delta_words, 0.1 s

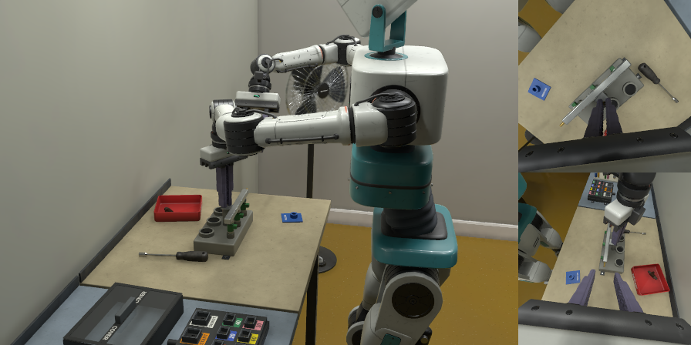R -24 607 1721, -13 82 -56, -98 0 22, 44. L -95 705 1551, 0 100 0, -74 0 -67, 7. Base. Camera 1588, 0 37 93, 100 0 0

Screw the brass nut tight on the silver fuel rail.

R right 0 L away 1 cw 1 open 10
